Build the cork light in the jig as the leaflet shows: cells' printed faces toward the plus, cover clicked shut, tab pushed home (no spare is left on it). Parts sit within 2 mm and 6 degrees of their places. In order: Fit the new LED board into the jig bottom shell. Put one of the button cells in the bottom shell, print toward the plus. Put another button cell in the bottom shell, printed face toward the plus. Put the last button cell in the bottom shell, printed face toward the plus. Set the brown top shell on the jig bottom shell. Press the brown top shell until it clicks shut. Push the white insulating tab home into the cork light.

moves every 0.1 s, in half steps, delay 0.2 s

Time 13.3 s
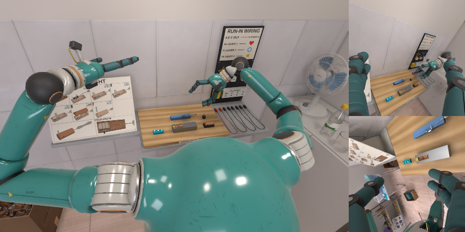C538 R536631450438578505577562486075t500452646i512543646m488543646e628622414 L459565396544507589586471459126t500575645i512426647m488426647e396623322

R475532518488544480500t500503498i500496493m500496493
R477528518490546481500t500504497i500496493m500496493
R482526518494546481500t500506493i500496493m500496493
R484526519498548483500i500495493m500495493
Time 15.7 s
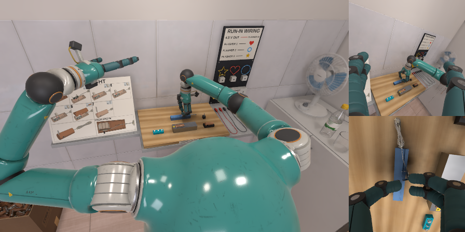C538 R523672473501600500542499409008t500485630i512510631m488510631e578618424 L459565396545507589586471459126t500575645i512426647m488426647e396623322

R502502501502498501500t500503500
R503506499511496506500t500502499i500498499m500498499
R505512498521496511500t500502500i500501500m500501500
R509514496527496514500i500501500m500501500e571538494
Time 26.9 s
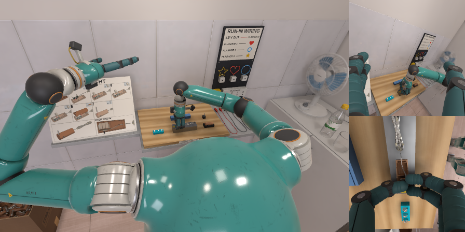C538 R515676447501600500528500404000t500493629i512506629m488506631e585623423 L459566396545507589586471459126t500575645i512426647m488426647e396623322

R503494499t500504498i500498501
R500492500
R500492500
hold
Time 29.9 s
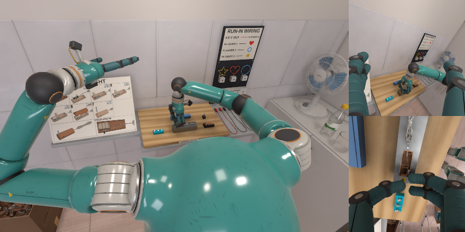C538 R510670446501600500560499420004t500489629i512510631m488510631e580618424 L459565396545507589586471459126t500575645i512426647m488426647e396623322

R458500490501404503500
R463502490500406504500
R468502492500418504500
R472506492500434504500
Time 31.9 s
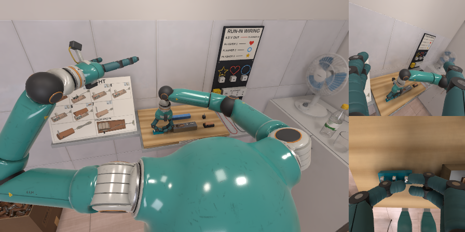C538 R494680442494600499596506526003t500489629i512510631m488510631e569620421 L459565396545507589586471459126t500575645i512426647m488426647e396623322

Rt500500499i500499499m500500499
Rt500502497i500497497m500500498
hold
Rt500504498i500496498m500498499
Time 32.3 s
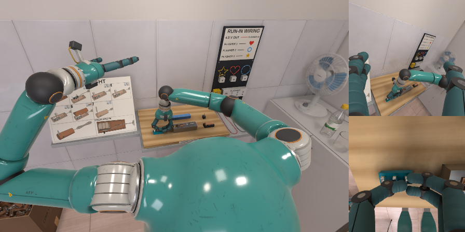C538 R494680442494600499596506526000t500492630i512508632m488506630e569620421 L459565396545507589586471459126t500575645i512426647m488426647e396623322

R500498500t500503499
R500490500
R500480500
R506464501501502494500
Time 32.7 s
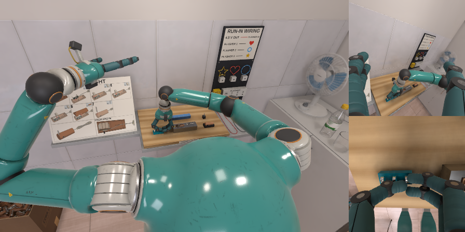C538 R494680442494600499596506526000t500492629i512509631m488504629e569620421 L459565396545507589586471459126t500575645i512426647m488426647e396623322

R516454504501506489500
R547460513501514489500
R575474521499520493500
R578490523499520497500e564504511
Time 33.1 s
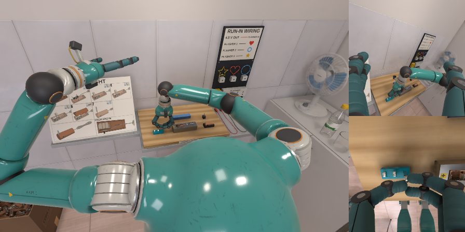C538 R497672443499600500597501523000t500492629i512509631m488504629e571615423 L459565396545507589586471459126t500575645i512426647m488426647e396623322

R562502519500516500500
R541512512500510500500
R523516507
R510512503499502497500
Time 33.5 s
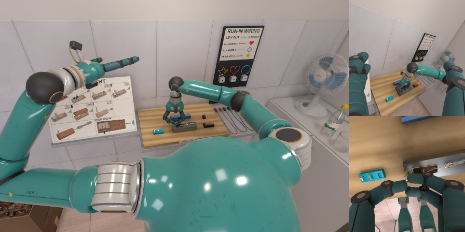C538 R512670447500600500599500510000t500492629i512509631m488504629e583616424 L459565396545507589586471459126t500575645i512426647m488426647e396623322

hold
R498500499500500500500
R500500500
hold
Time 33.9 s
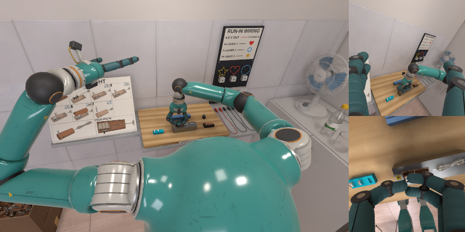C538 R514672448501600500600499509000t500492629i512509631m488504629e584617424 L459565396545507589586471459126t500575645i512426647m488426647e396623322

R500502500502502501500
R500504500
R500506500501502503500
R499508502
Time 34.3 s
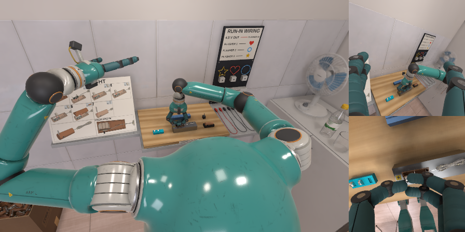C538 R514672448501600501600499508000t500492629i512509631m488504629e584617424 L459565396545507589586471459126t500575645i512426647m488426647e396623322

R499508502
R500506500
R500504500i500495497
R498504499
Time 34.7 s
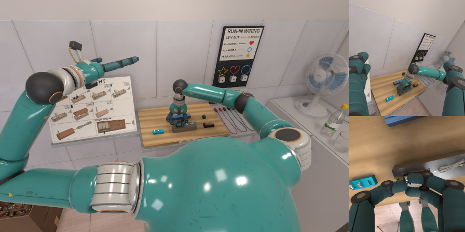C538 R514674448500600501600500507000t500492629i512509631m488504629e585618424 L459565396545507589586471459126t500575645i512426647m488426647e396623322

hold
hold
hold
Rt500501499i500497498
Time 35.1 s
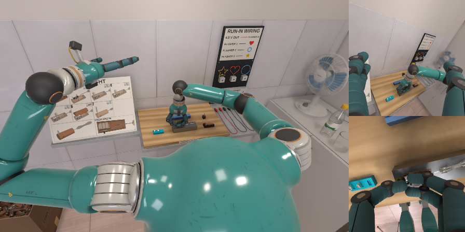C538 R514675448500600501600500507000t500492629i512509631m488504629e585618424 L459565396545507589586471459126t500575645i512426647m488426647e396623322

Rt500500499i500499500
Rt500498500i500502500m500502500
Rt500497500i500503500m500503500
Rm500504500
Ri500501500m500504501
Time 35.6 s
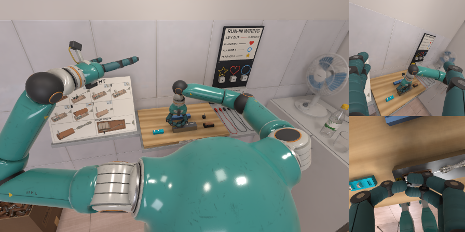C538 R514675448500600501600500507000t500491629i512509631m488505629e585618424 L459565396545507589586471459126t500575645i512426647m488426647e396623322

R500496500
R500488500500502500500i500499499m500502501
R496482500500516500500
R489482499499536497500
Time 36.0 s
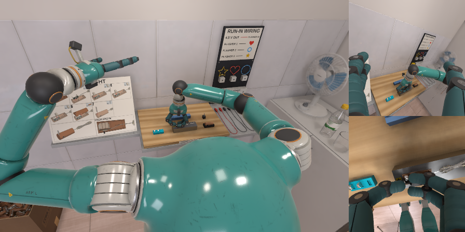C538 R514674448500600501600500507004t500489629i512511631m488509630e585618424 L459565396545507589586471459126t500575645i512426647m488426647e396623322

R481486497498560499500
R473490495500582500500
R471494494500596500500
R471498494500602500500
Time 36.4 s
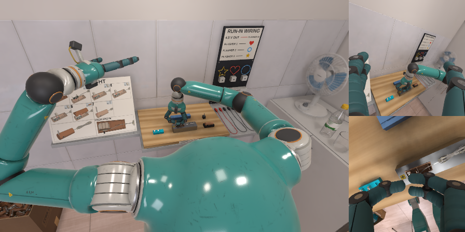C538 R511671447500600500596500473004t500489629i512510631m488509630e580617424 L459565396545507589586471459126t500575645i512426647m488426647e396623322

R471500494500602500500
R469500495500602500500
R469500495502604501500
R471500496502602501500e469514491
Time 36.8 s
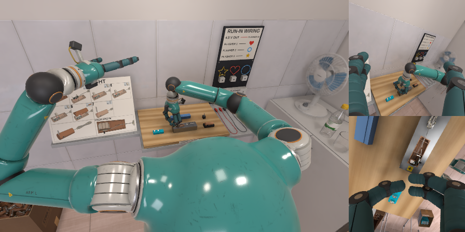C538 R504670446501600500553500415004t500489629i512510631m488509630e573618423 L459565396545507589586471459126t500575645i512426647m488426647e396623322

R471500494499602502500
R473502495498602504500
R475500496499604502500
R476500494496604503500
